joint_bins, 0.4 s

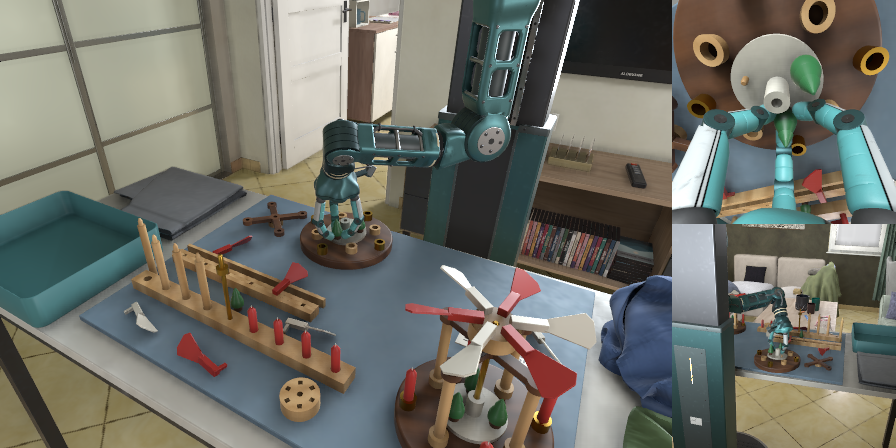R joints 48 -8 105 -41 -99 -92, 189 -231 58, -2 0 -100, 79 62 -1, 18, tips 0 -16 151, 16 9 151, -14 8 152. Torso joints 777. Base. Camera 892 179 566, -74 -43 -52, -51 86 1

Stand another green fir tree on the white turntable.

127 128 125 128 130 131 42 128 139 118 114 120 113 142 120 112 128 128 128 128
